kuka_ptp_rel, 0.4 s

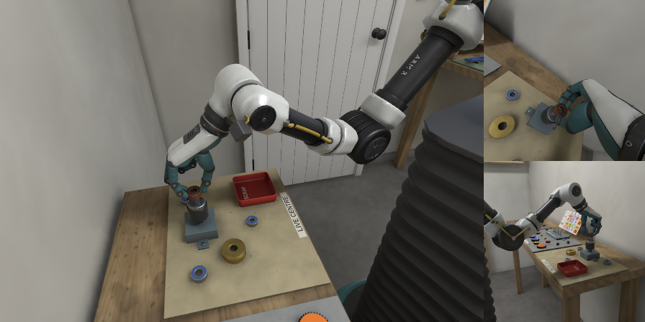R joints 28 8 96 -2 -86 14, 567 -307 124, 3 -1 -100, 96 -27 3, 23, tips 15 28 124, 25 66 125, 6 65 124, -10 43 56, -22 42 51. Torso joints 418. Base. Camera 659 123 492, -35 -73 -58, -88 47 -5

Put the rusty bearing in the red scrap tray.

PTP_REL {A1 0.43, A2 0.50, A3 1.74, A4 0.51, A5 -2.16, A6 -0.05}
GRIP(8.0)
